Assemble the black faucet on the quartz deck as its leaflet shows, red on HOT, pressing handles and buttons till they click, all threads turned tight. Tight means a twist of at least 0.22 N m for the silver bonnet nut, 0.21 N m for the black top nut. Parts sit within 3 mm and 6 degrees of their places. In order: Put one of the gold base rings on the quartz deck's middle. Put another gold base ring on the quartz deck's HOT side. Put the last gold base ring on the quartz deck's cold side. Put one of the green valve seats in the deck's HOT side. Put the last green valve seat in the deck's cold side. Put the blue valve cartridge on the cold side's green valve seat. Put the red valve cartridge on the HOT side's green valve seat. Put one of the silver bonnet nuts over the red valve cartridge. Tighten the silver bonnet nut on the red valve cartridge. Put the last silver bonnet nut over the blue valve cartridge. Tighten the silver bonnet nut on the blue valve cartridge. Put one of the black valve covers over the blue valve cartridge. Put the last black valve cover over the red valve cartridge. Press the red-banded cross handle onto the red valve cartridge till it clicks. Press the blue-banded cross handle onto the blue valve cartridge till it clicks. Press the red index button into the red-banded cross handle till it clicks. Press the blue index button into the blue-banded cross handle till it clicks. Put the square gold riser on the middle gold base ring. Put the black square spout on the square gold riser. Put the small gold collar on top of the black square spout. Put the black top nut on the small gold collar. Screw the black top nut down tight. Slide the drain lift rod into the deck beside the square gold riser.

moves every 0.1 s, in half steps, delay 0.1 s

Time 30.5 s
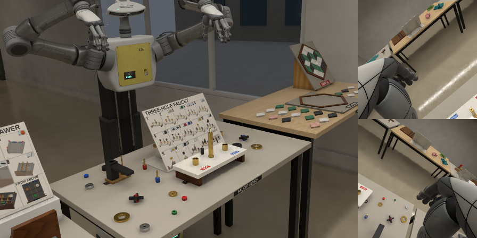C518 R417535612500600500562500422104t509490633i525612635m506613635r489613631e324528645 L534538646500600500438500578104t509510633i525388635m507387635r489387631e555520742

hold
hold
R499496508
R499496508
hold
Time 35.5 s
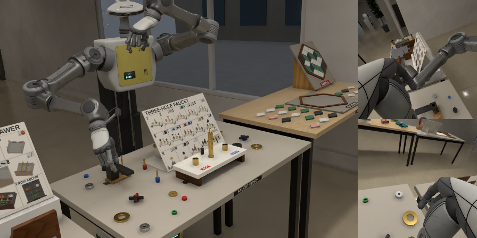C518 R433641554534594502502501400037t513514627i517587629m506547580r489544571e343585631 L449543642479596518565500576037t513486627i516412629m507453580r489457571e531533710

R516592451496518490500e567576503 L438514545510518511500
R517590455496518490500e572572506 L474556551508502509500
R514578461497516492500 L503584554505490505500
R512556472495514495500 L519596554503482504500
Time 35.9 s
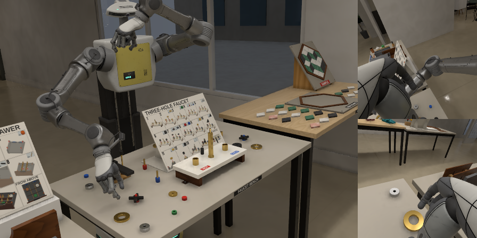C518 R437662542540592497489502401037t513514627i517587629m506547580r489544571e356599631 L436546650476593527575500566037t513486627i516412629m507453580r489457571e527537706

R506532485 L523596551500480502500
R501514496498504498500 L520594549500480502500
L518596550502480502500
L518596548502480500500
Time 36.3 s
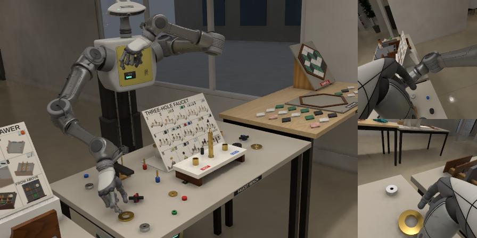C518 R439671537542591494483501401037t513514627i517587629m506547580r489544571e363606632 L440567661471593524565501576037t513486627i516412629m507453580r489457571e541551714

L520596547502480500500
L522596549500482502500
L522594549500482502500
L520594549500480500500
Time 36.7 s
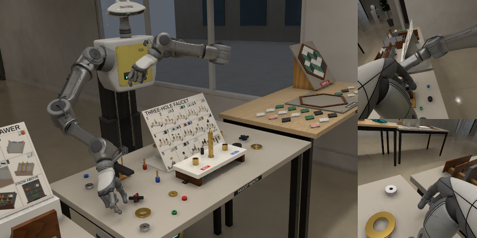C518 R438671537542591493483500401037t513514627i517587629m506547580r489544571e363606632 L444588670467592520553500585037t513486627i516412629m507453580r489457571e549567724

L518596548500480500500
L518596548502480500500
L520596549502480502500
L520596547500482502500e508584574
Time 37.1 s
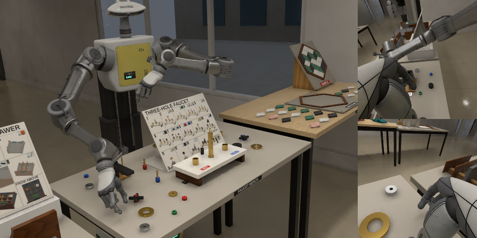C518 R438671537542591493483500401037t513514627i517587629m506547580r489544571e363606632 L448609680464592515539500592037t513486627i516412629m507453580r489457571e554586736

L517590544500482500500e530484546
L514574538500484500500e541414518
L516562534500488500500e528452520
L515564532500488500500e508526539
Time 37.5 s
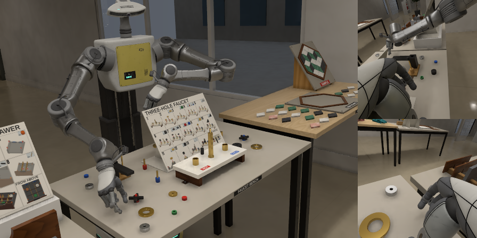C518 R438670537542591493483500401037t513514627i517587629m506547580r489544571e364606632 L452628689461591510526500597037t513486627i516412629m507453580r489457571e559588746

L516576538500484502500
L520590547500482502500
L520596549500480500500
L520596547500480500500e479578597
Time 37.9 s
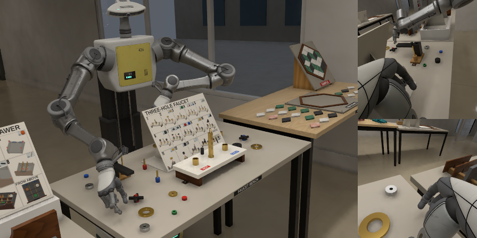C518 R438671537542591493483500401037t513514627i517587629m506547580r489544571e363606632 L456645696459591506514500599037t513486627i516412629m507453580r489457571e559601760

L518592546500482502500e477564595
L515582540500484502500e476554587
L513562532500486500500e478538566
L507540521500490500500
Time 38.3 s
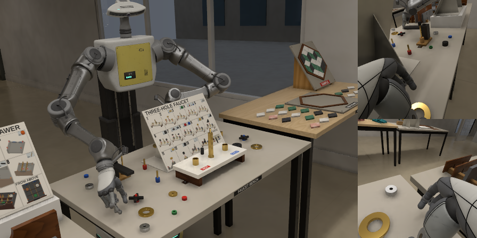C518 R438671537542591493483500401037t513514627i517587629m506547580r489544571e364606632 L460665705458591500501500600037t513486627i516412629m507453580r489457571e554616781

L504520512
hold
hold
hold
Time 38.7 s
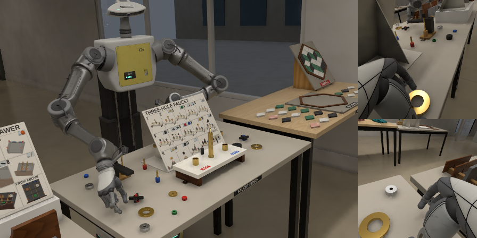C518 R438671537542591493483500401037t513514627i517587629m506547580r489544571e364606632 L461671708458591499496500600037t513486627i516412629m507453580r489457571e552619788

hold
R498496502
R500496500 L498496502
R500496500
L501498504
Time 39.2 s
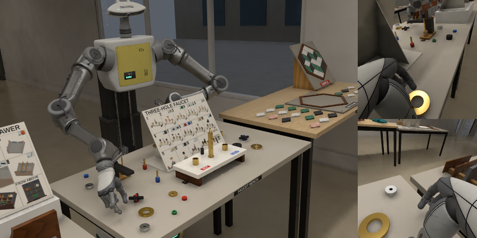C518 R438671537542591493483500401037t513514627i517587629m506547580r489544571e364606632 L461670708458591499496500600037t513486627i516412629m507453580r489457571e552619787

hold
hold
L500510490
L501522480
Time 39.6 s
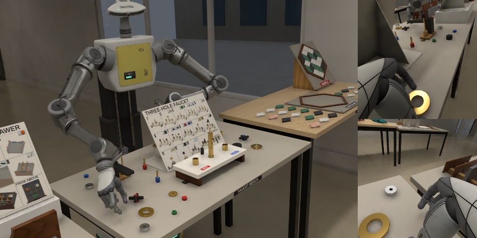C518 R438671537542591493483500401037t513514627i517587629m506547580r489544571e364606632 L461671708458591499496500600037t513486627i516412629m507453580r489457571e552619788

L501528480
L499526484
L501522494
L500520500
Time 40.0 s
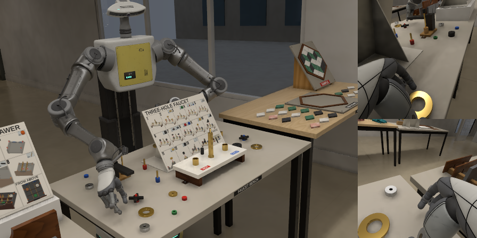C518 R438671537542591493483500401037t513514627i517587629m506547580r489544571e364606632 L461677703458591499496500600037t513486627i516412629m507453580r489457571e550622785

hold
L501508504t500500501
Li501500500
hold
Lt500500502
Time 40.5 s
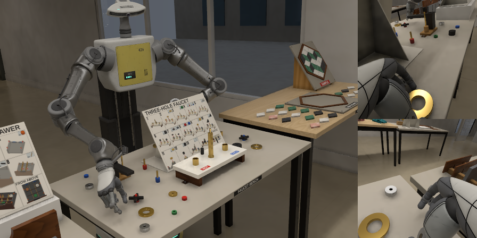C518 R438671537542591493483500401037t513514627i517587629m506547580r489544571e364606632 L461678703457590499496500600037t513486626i516412628m507453580r489457571e550622785

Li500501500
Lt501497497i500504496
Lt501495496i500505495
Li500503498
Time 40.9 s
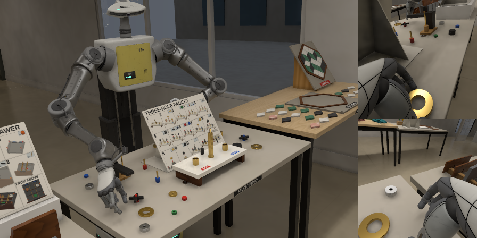C518 R438671537542591493483500401037t513514627i517587629m506547580r489544571e364606632 L461678703458591499496499600035t514485625i517415626m507453580r489457571e550622785

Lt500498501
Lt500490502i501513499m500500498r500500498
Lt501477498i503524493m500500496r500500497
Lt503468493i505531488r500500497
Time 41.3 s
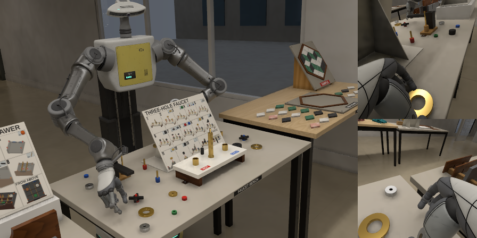C518 R438670537542591493483500401037t513514627i517587629m506547580r489544571e364606632 L461678703458591499496500600031t514483625i517418625m507453579r489456570e549623785

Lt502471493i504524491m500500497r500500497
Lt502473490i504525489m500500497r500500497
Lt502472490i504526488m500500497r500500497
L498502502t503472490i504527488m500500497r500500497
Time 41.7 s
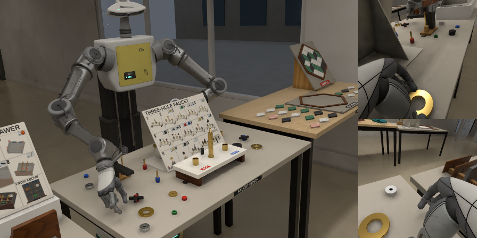C518 R438671537542591493483500401037t513514627i517587629m506547580r489544571e364606632 L461678703458591499496500600028t514481624i518420625m507453575r490456566e550622785

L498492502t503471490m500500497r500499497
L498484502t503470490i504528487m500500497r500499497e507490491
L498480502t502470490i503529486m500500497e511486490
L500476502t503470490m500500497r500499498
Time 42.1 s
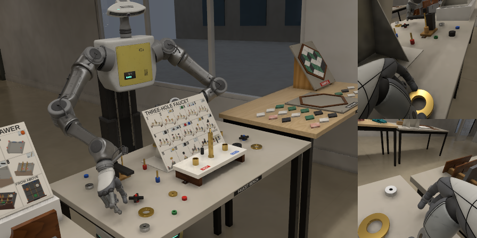C518 R438671537542591493483500401037t513514627i517587629m506547580r489544571e364606632 L461676703458591499496500600027t515480623i519420624m507453571r489455563e550622785

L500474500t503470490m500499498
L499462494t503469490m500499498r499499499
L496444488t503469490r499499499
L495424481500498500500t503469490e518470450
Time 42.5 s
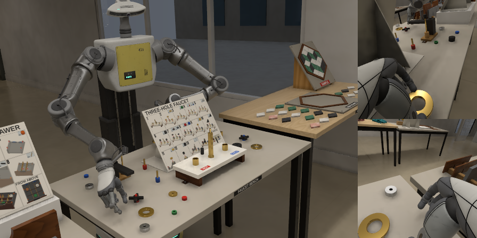C518 R438670537542591493483500401037t513514627i517587629m506547580r489544571e364606632 L461669702458591499496500600028t514480623i516420624m507452568r489454561e552619782

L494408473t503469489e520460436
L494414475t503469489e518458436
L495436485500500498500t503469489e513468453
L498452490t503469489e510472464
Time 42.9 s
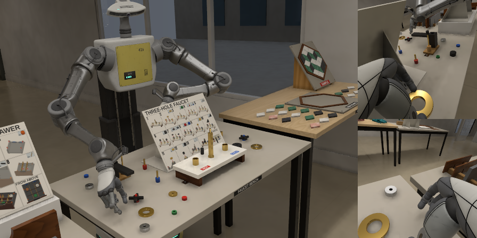C518 R438671537542591493483500401037t513514627i517587629m506547580r489544571e364606632 L459651696458591498495500600028t514481623i516420624m507452568r488454560e555612771

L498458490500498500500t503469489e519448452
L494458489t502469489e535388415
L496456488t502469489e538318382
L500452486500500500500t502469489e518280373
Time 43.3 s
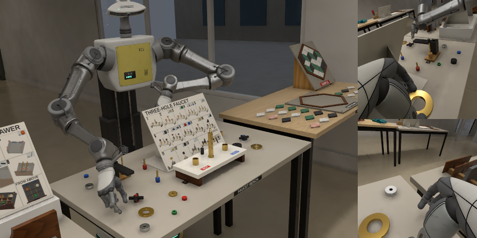C518 R438670537542591493483500401037t513514627i517587629m506547580r489544571e364606632 L458642694458591497494500600028t514481623i516420624m507452568r488454560e559599758

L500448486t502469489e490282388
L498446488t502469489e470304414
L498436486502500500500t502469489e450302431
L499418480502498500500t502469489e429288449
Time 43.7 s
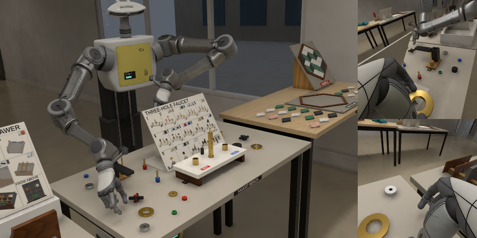C518 R438671537542591493483500401037t513514627i517587629m506547580r489544571e364606632 L458632690458590497493501600028t514480623i516420624m507452568r488454560e558556735

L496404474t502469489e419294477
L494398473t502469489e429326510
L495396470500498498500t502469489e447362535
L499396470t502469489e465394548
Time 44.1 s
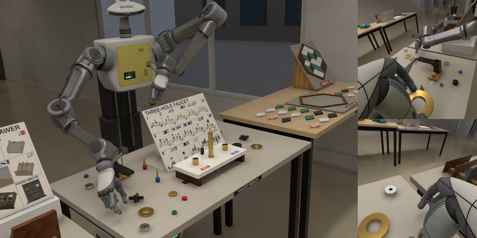C518 R438671537542591493483500401037t513514627i517587629m506547580r489544571e364606632 L457611684458591497492500600028t514481623i516420624m507452568r488454560e543515729

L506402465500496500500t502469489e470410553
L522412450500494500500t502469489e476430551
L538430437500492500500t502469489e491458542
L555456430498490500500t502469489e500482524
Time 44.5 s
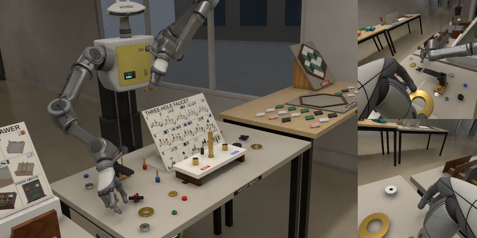C518 R438670537542591493483500401037t513514627i517587629m506547580r489544571e364606632 L460591674458591495488500599028t514481623i516420624m507452568r488454560e536494741

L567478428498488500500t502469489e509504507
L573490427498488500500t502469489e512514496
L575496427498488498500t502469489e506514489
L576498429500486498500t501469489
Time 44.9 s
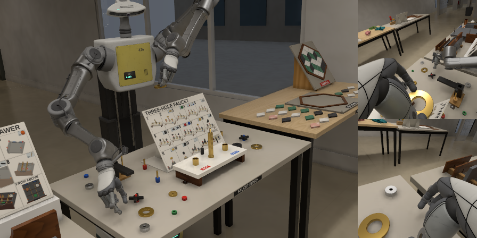C518 R438671537542591493483500401037t513514627i517587629m506547580r489544571e364606632 L474587657458590492480500598028t514481623i516420624m507452568r488454560e537493744

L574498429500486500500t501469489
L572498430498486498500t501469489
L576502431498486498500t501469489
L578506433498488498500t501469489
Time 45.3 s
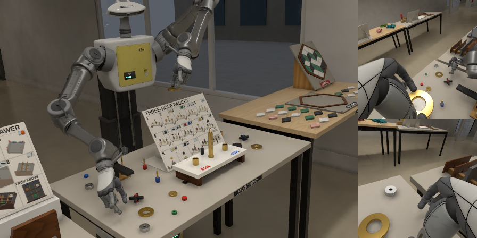C518 R438671537542591493483500401037t513514627i517587629m506547580r489544571e364606632 L490587640460591488471500596028t514481623i516420624m507452568r488454560e536494740

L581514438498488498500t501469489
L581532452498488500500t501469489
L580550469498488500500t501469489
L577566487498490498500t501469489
